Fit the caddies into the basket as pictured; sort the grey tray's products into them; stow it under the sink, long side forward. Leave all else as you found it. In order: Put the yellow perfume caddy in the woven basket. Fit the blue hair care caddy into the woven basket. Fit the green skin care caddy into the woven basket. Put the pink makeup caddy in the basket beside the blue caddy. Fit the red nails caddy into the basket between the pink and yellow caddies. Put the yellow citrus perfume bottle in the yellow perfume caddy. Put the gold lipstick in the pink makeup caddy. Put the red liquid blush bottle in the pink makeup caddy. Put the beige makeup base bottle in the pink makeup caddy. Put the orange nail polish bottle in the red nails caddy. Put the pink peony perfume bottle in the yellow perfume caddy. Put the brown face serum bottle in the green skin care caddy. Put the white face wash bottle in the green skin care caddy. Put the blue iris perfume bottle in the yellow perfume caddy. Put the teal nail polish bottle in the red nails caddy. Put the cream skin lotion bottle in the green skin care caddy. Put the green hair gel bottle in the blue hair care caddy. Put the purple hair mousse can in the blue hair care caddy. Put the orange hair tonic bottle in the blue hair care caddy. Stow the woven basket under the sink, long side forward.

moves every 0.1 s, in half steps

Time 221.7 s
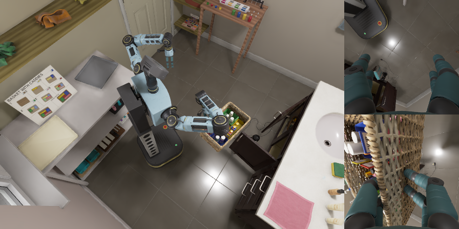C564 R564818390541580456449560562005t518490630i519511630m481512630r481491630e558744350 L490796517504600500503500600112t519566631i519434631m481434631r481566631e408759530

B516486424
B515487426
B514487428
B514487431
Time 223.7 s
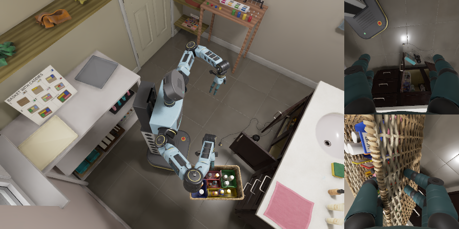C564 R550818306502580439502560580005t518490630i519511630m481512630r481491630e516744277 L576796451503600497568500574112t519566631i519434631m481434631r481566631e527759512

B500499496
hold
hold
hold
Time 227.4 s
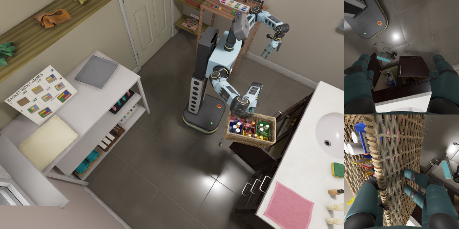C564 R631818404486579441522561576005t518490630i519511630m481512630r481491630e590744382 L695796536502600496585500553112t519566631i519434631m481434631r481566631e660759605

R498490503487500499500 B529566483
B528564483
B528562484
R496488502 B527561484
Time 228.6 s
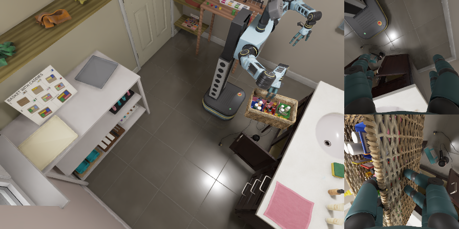C564 R681818443479579443532561573005t518490630i519511630m481512630r481491630e637744428 L760796566502600496591500542112t519566631i519434631m481434631r481566631e736759640

B514533491
B513529493
B511524494
B509520495
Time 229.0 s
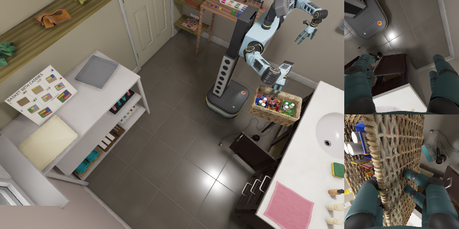C564 R690818449477579443533561572005t518490630i519511630m481512630r481491630e647744435 L772796571502600496592500540112t519566631i519434631m481434631r481566631e750759645

B507516495
B505512497
B503507498
hold
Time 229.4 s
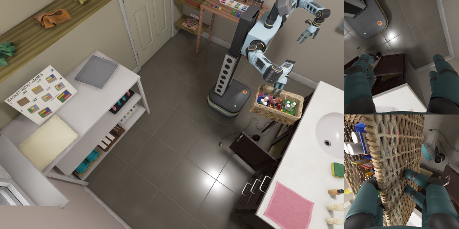C564 R693818451477579444534561572005t518490630i519511630m481512630r481491630e650744438 L776796572502600496592500539112t519566631i519434631m481434631r481566631e756759647

hold
hold
hold
hold
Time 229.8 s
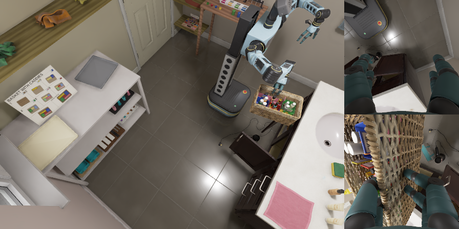C564 R692818451477579444534561572005t518490630i519511630m481512630r481491630e650744438 L775796571502600496592500539112t519566631i519434631m481434631r481566631e756759647

hold
R500490507 L500502504
R499498506 L498508503
R499508506e500516500 L498516503e501516498
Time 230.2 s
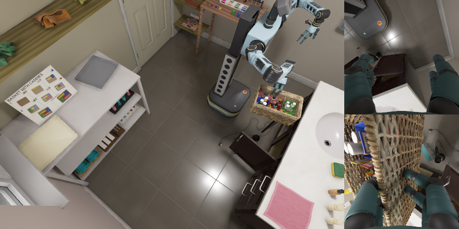C564 R692819451477579444534561572005t518490630i519511630m481512630r481491630e651744438 L776797572502600496592500539112t519566631i519434631m481434631r481566631e756759647

R498518503e497528501 L497528505e502530497
R500528504e499538502 L498538503e502542497
R500538504e505542503 L498548503e502550497
R500548504e508548503 L498558503e504556498
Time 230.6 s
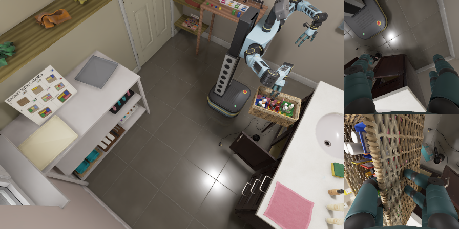C564 R692826451477580444534560572005t518490630i519511630m481512630r481491630e649752438 L776804571502600496592500539112t519566631i519434631m481434631r481566631e756766647

R500558504e511552502 L499566506e501562498
R500562504e512554503 L500570504e500562500
R500558507e512552503 L498566503e500558500
R500550507e510548504 L498560503e501554498
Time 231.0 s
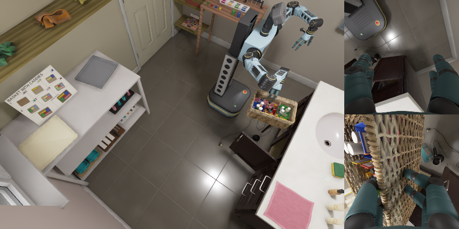C564 R692839451477580444534560572005t518490630i519511630m481512630r481491630e650763438 L776817572502600496592500539112t519566631i519434631m481434631r481566631e756777647

R500544507e507544504 L497554505e501554498
R500542504e507544504 L497552505e501554498
R500544504e507544504 L498552503e502552497
R500548504e507546504 L498558503e501554498
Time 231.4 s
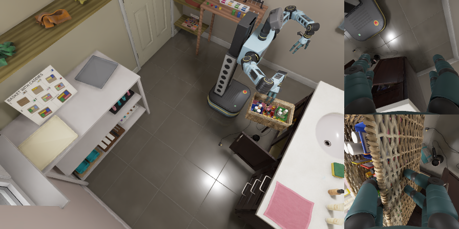C564 R692848451477580444534560572005t518490630i519511630m481512630r481491630e650773438 L776826572502600496592500539112t519566631i519434631m481434631r481566631e756787647

R500548504e510546504 L498558503e501554498
R501546506e507546504 L498556503e501554498
R501542506e507544504 L498552503e502552497
R499542506e507544504 L500552504e502552497
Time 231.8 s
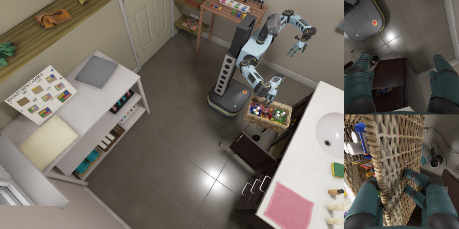C564 R692859451477580444534560572005t518490630i519511630m481512630r481491630e650783438 L776837572502600496592500539112t519566631i519434631m481434631r481566631e756797647

R499544506e507544504 L500554504e501554498
R500546504e507544504 L498556503e501554498
R501546506e509544505 L498554503e501554498
R501544506e507544504 L498554503e502554497
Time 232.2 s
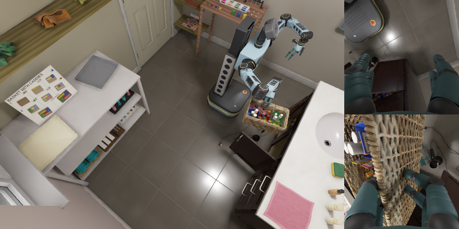C564 R692869451477580444534560572005t518490630i519511630m481512630r481491630e650793438 L776847572502600496592500539112t519566631i519434631m481434631r481566631e756807647

R500544504e507544504 L498552503e502554497
R500544504e507546504 L498554503e501554498
R500542504e507544504 L498552503e502552497
R501536506e504542505 L499544502e502550497
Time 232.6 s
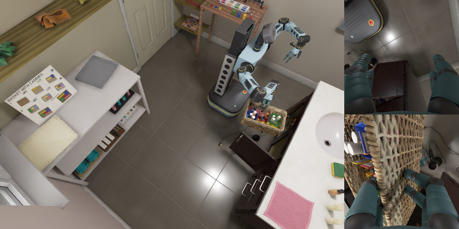C564 R692878451477580444534560572005t518490630i519511630m481512630r481491630e650803438 L775856572502600496592500539112t519566631i519434631m481434631r481566631e756817647

R501526506e502532504 L499534502e505542496
R500514504e506520501 L498524503e504526498
R500502504 Le501514498
Re511496502 L500504504
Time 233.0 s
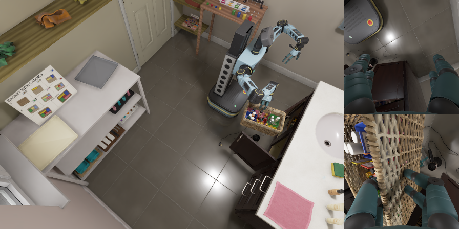C564 R692882451477580444534560572005t518490630i519512630m481512630r481491630e649809438 L775860572502600496592500539112t519566631i519434631m481434631r481566631e756824647

Re512492500
Re507492500
Re506492499
Re506492499
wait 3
R498492503 L498504503
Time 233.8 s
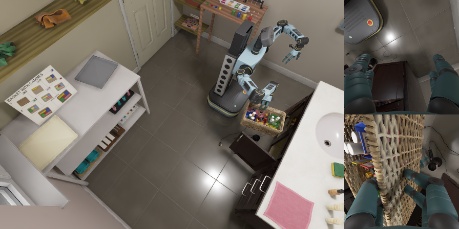C564 R692882451477579444534561572005t518490630i519511630m481512630r481491630e650809438 L776860572502600496592500539112t519566631i519434631m481434631r481566631e756824647

R498500503e499508502 L498512503e501508498
R500512504e500524500 L498522503e501520498
R501524503e503532499 L499532502e501532498
R501532503 L499540502e504542500
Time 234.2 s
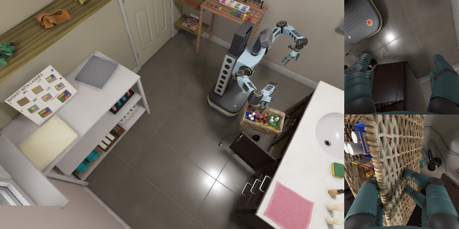C564 R692886451477580444534560572005t518490630i519511630m481512630r481491630e649814438 L776864572502600496592500540112t519566631i519434631m481434631r481566631e756827647

R501542503e512536500 L498552503e503548499
R500552504e512546500 L500562504e501554503
R500556504e507554500 L500566504e499558502
R500552504e508550503 L499562502e500556500
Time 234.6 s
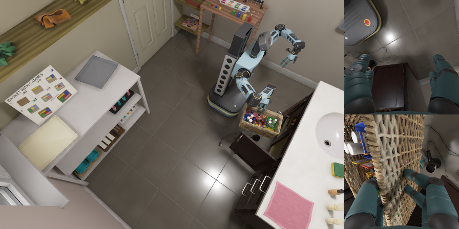C564 R692896451477580444534560572005t518490630i519512630m481512630r481491630e649823438 L776874572502600496592500539112t519566631i519434631m481434631r481566631e756837647

R501546506e507546504 L498554503e501554498
R501546506e507546504 L498554503e501554498
R501544506e507544504 L498554503e501554498
R500544504e507544504 L499554502e501554498
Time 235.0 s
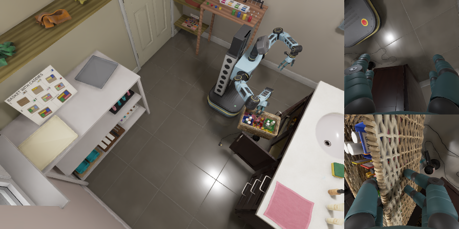C564 R692907451477580444534560572005t518490630i519511630m481512630r481491630e650834438 L775885572502600496592500539112t519566631i519434631m481434631r481566631e756847647

R500544504e507544504 L499554502e501552498
R500544504e507544504 L499554502e501552498
R501544503e507544504 L500554504e501552498
R501546503e507546504 L500556504e500554500
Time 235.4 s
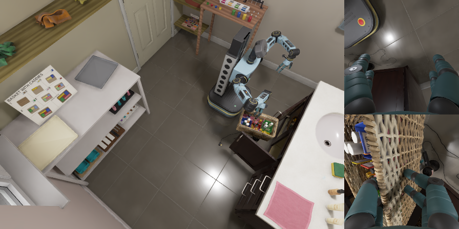C564 R692916451477580444534560572005t518490630i519511630m481512630r481491630e649843438 L776894572502600496592500539112t519566631i519434631m481434631r481566631e756857647

R501546503e507546504 L498556503e501554498
R501544506e507546504 L499554502e501554498
R501544506e507544504 L499554502e501554498
R501544506e507544504 L499554502e501554498
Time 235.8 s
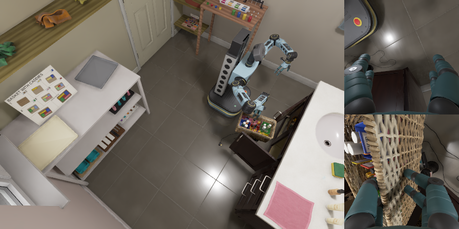C564 R692926451477580444534560572005t518490630i519511630m481512630r481491630e650853438 L776904572502600496592500539112t519566631i519434631m481434631r481566631e756867647

R500544504e507544504 L499554502e501554498
R501546503e507546504 L499556502e501554498
R501546503e507546504 L499554502e500554500
R501546503e507546504 L498554503e500554500
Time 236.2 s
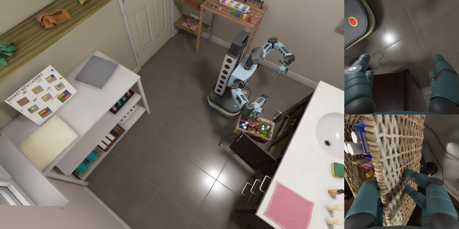C564 R692936451477580444534560572005t518490630i519511630m481512630r481491630e649863438 L776915572502600496592500539112t519566631i519434631m481434631r481566631e756877647

R500540504e505542503 L498548503e501552498
R500530504e502538504 L499540502e502548497
R502518504e505530503 L499530502e502534497
R502508504 L499518502e501520498
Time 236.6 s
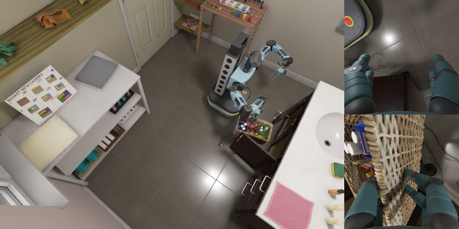C564 R692944451477580444534560572005t518490630i519511630m481512630r481491630e649872438 L775922572502600496592500539112t519566631i519434631m481434631r481566631e756886647

Re511500502
Re509490501
Re504492500
Re503494499
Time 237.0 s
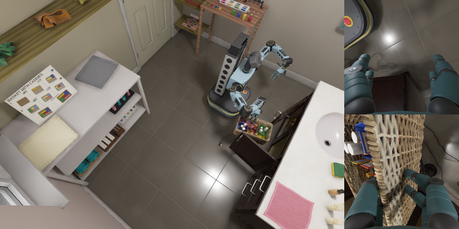C564 R692945451477579444534561572005t518490630i519511630m481512630r481491630e650873438 L775923572502600496592500540112t519566631i519434631m481434631r481566631e756887647

Re503494499
Re503494499
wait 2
R498476492487496502500
R499460478488490500500
R505442465488486500500
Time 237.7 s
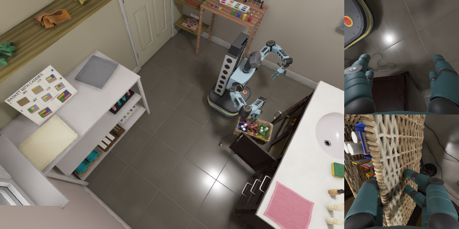C564 R692943449479580444533560573005t518490630i519512630m481512630r481491630e646873438 L775923572502600496592500540112t519566631i519434631m481434631r481566631e756887647

R515432457488484500500
R526428455487488499500
R534428457487492499500
R539432460486498500500
